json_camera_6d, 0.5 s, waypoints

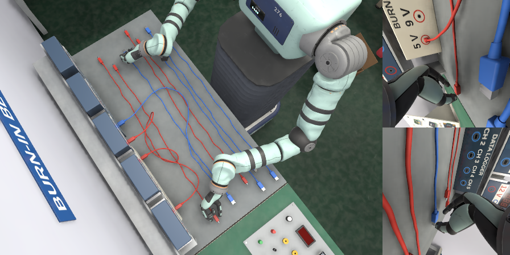R -270 -309 1183, -53 -41 74, -75 64 -18, 13, tips 13 21 104, 13 57 105, 6 37 62. L 85 319 1020, 37 83 42, 88 -45 13, 12, tips 13 -23 105, 13 -57 105, 6 -37 62. Base. Camera 1094, 1 -26 -97
{"right": {"position": [-0.270, -0.309, 1.183], "rotation": [0.404, 0.647, 0.647, -0.746, 0.642, -0.175], "gripper": 0.013, "thumb": [0.013, 0.021, 0.104], "index": [0.013, 0.057, 0.105], "middle": [0.006, 0.037, 0.062]}, "left": {"position": [0.085, 0.319, 1.020], "rotation": [-0.298, -0.319, 0.900, 0.881, -0.454, 0.131], "gripper": 0.012, "thumb": [0.013, -0.023, 0.105], "index": [0.013, -0.057, 0.105], "middle": [0.006, -0.037, 0.062]}, "base": [0.000, 0.000, 0.000]}

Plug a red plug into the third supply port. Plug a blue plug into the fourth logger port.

{"right": {"position": [-0.270, -0.306, 1.198], "rotation": [0.406, 0.646, 0.647, -0.746, 0.643, -0.174], "gripper": 0.006, "thumb": [0.013, 0.027, 0.104], "index": [0.013, 0.052, 0.105], "middle": [0.005, 0.037, 0.062]}, "left": {"position": [0.086, 0.323, 1.035], "rotation": [-0.298, -0.320, 0.899, 0.882, -0.453, 0.131], "gripper": 0.000, "thumb": [0.013, -0.031, 0.105], "index": [0.014, -0.049, 0.106], "middle": [0.006, -0.037, 0.062]}, "base": [0.000, 0.000, 0.000]}
